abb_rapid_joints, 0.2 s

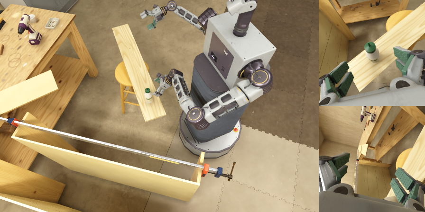R joints -35 15 69 126 -93 59 -130, 340 -643 1074, 94 -4 -33, -33 1 -94, 112. L joints 64 4 -106 98 20 -68 -95, 437 -217 828, 55 -33 -77, -48 -87 3, 110. Torso joints 395. Camera 688 647 2119, -14 -48 -87, -92 38 -5
T_ROB_R: MoveAbsJ [-35.4,14.7,69.3,126.1,-93.3,59.3,-130.3], vmax, fine, tool0;
T_ROB_R: g_MoveTo 111.7;
T_ROB_L: MoveAbsJ [63.7,3.6,-105.6,97.6,20.4,-67.8,-95.1], vmax, fine, tool0;
T_ROB_L: g_MoveTo 110.1;
Set_torso [394.7];

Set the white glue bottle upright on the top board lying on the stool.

T_ROB_R: MoveAbsJ [-35.5,14.4,69.5,126.3,-93.2,59.4,-130.3], vmax, fine, tool0;
T_ROB_R: g_MoveTo 112.0;
